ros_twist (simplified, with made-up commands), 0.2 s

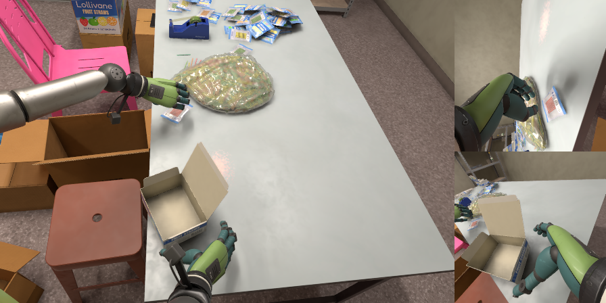R 371 -128 76, 39 64 -66, 82 -57 -6, 96, tips 15 -26 115, 21 120 116, 4 120 117, -13 121 113, -28 117 92. L 725 143 60, 69 -1 -72, -11 99 -11, 18, tips 15 -30 125, 21 -63 125, 4 -63 125, -12 -64 122, -27 -66 109. Camera 139 -235 735, 58 18 -79, 44 -89 12

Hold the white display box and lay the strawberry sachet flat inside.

right_twist: {linear: {x: 0.002, y: 0.008, z: -0.015}, angular: {x: 0.00, y: 0.00, z: 0.00}}
right_gripper: {position: 0.096}
right_thumb: {thumb_x: 0.000, thumb_y: 0.000, thumb_z: 0.000}
right_index: {index_x: 0.000, index_y: 0.000, index_z: 0.000}
right_middle: {middle_x: 0.000, middle_y: 0.000, middle_z: 0.000}
right_ring: {ring_x: 0.000, ring_y: 0.000, ring_z: 0.000}
right_little: {little_x: 0.000, little_y: 0.000, little_z: 0.000}
left_twist: {linear: {x: -0.008, y: 0.006, z: -0.032}, angular: {x: 0.00, y: 0.00, z: 0.00}}
left_gripper: {position: 0.018}
left_thumb: {thumb_x: 0.000, thumb_y: 0.000, thumb_z: 0.000}
left_index: {index_x: 0.000, index_y: 0.000, index_z: 0.000}
left_middle: {middle_x: 0.000, middle_y: 0.000, middle_z: 0.000}
left_ring: {ring_x: 0.000, ring_y: 0.000, ring_z: 0.000}
left_little: {little_x: 0.000, little_y: 0.000, little_z: 0.000}
